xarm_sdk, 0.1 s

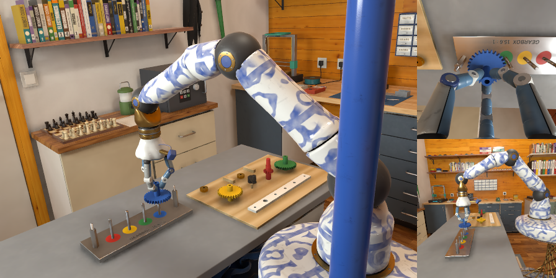R 532 251 112, 0 0 -100, 23 97 0, 12, tips 0 -13 146, 12 7 146, -12 7 146. Base. Camera -392 524 573, 85 -41 -33, -46 -89 -7
arm.set_servo_cartesian([531.5, 251.1, 111.5, 180.0, 0.0, 167.0])
arm.set_gripper_position(71)
arm.move_thumb(0.0, -13.3, 146.0)
arm.move_index(12.4, 7.2, 145.6)
arm.move_middle(-12.3, 7.2, 145.7)
base.move(0.0, 0.0, 0.0)

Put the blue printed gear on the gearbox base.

arm.set_servo_cartesian([531.6, 251.3, 100.8, 180.0, 0.0, 167.0])
arm.set_gripper_position(3)
arm.move_thumb(0.0, -2.1, 140.4)
arm.move_index(-1.6, -0.8, 137.6)
arm.move_middle(1.8, -1.1, 137.4)
base.move(0.1, -0.1, 0.0)
